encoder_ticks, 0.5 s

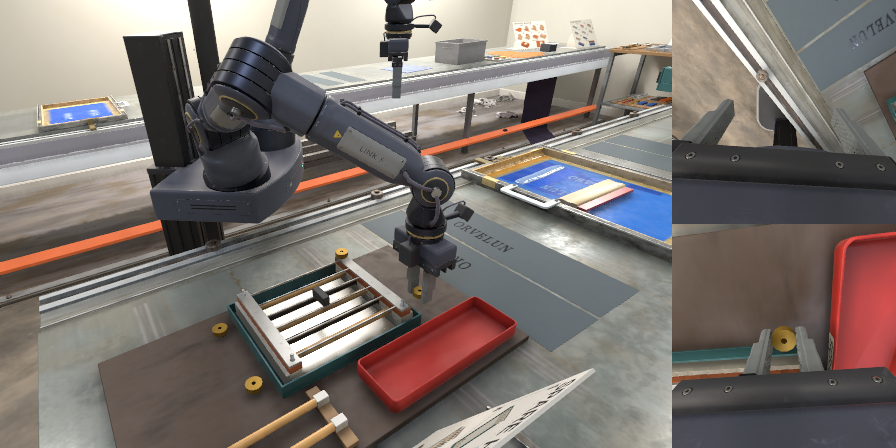R joints 49 53 37 81 -58 58 -33, 499 -424 54, -1 0 -100, 66 -75 -1, 26. L joints -33 27 -6 88 -16 75 34, 442 57 330, 0 0 -100, 0 -100 0, 110. Torso joints 590. Base. Camera 440 -1064 544, -13 87 -48, 99 13 -3
2609,2649,2471,2975,1385,2712,1677,26,1667,2356,1985,3049,1870,2906,2430,110,590,0,0,2048

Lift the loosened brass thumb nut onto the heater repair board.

2604,2683,2444,2970,1361,2674,1690,38,1668,2355,1985,3049,1871,2906,2430,110,590,0,0,2048
